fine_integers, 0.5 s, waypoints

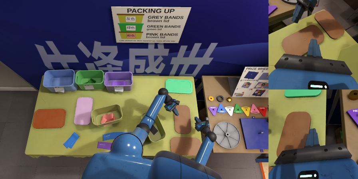R 565 -143 812, 59 45 -67, 61 -80 0, 0. L 514 19 871, -25 -73 -64, -94 33 0, 0. Base. Camera 47 165 2247, 34 16 -93, 44 -90 0
56492,-14278,81168,-25172,-8517,-11173,0,51431,1938,87096,13572,-19153,6401,0,0,0,0

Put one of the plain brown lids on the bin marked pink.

56407,-14307,81132,-25179,-8539,-11163,41,48983,3569,81077,12243,-19889,5699,0,2,6,3
